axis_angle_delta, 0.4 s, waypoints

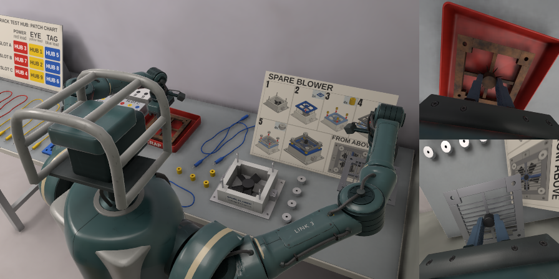R 608 -335 144, 1 1 -100, 97 22 1, 22. L 541 427 36, 0 -1 -100, -98 -21 0, 29. Base. Camera -224 -486 968, 56 50 -66, 62 -78 -7

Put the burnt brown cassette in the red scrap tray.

right position: 0.0 0.0 0.1; gripper: 1.4
left position: 0.0 0.0 -0.7; rotation: 1.00 -0.06 0.04 0.5; gripper: 4.8
base: 0.0 0.0 0.0
